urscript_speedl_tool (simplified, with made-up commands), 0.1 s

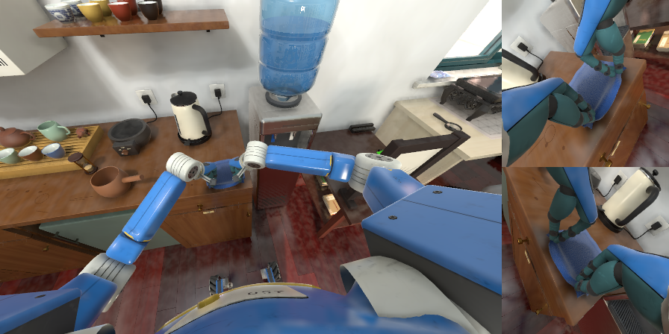R -53 593 408, 3 99 -11, -61 10 78, 0, tips 16 37 125, 21 52 126, 5 53 126. L -159 593 383, 2 99 -12, -20 -11 -97, 0, tips 15 -40 125, 21 -47 124, 4 -52 126. Base. Head -12 52. Camera 1438, 0 78 62, 100 0 0

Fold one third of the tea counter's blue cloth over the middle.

right: speedl(in_tool([-0.007, 0.016, -0.035, 0.60, 0.28, -0.06]), a=5)
right: rq_move(255)
right: set_thumb([0.000, 0.000, 0.000])
right: set_index([0.000, 0.000, 0.000])
right: set_middle([0.000, 0.000, 0.000])
left: speedl(in_tool([-0.011, -0.024, -0.045, -0.64, 0.32, -0.03]), a=5)
left: rq_move(255)
left: set_thumb([0.000, 0.000, 0.000])
left: set_index([0.000, 0.000, 0.000])
left: set_middle([0.000, 0.000, 0.000])
set_base([0.000, 0.000, 0.00])
set_head([0.00, 0.00])
